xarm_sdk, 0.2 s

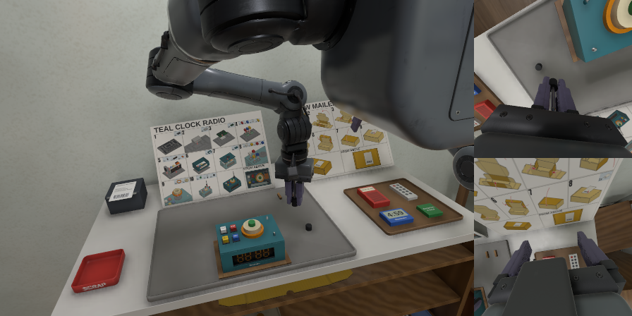R 537 -260 214, 42 0 -91, 0 -100 0, 94. L 345 83 109, 0 0 -100, 56 83 0, 17. Base. Camera -278 320 557, 90 -12 -42, -18 -98 -10
right.set_servo_cartesian([537.4, -260.0, 214.1, -179.8, -25.0, -0.1])
right.set_gripper_position(850)
left.set_servo_cartesian([345.1, 83.4, 108.9, 179.8, 0.1, 145.8])
left.set_gripper_position(151)
base.move(0.0, 0.0, 0.0)

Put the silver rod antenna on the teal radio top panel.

right.set_servo_cartesian([537.1, -260.0, 214.2, -179.8, -25.0, -0.1])
left.set_servo_cartesian([338.3, 107.4, 115.9, 179.8, 0.1, 154.8])
left.set_gripper_position(0)
base.move(0.0, -0.1, 0.0)
